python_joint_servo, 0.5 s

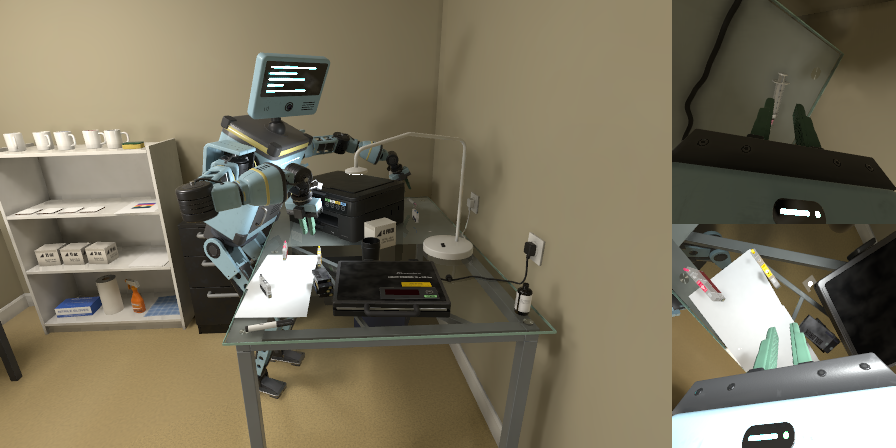R joints 105 77 -74 137 97 -81 -27, 353 -269 180, 1 26 -97, 100 -7 0, 18. L joints 121 73 -117 56 96 -44 -74, 535 743 83, 38 26 -89, 77 44 46, 28. Torso joints 392. Base. Camera 831 -1335 621, -31 89 -34, 95 32 -3
right.servo_j([1.831, 1.349, -1.288, 2.388, 1.701, -1.417, -0.472])
right.gripper.move(0.018)
left.servo_j([2.104, 1.268, -2.049, 0.971, 1.669, -0.763, -1.293])
left.gripper.move(0.028)
torso.move(0.392)
base.move(0.000, 0.000, 0.000)

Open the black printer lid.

right.servo_j([1.831, 1.349, -1.289, 2.387, 1.701, -1.417, -0.473])
left.servo_j([2.126, 1.227, -1.994, 1.032, 1.705, -0.918, -1.290])
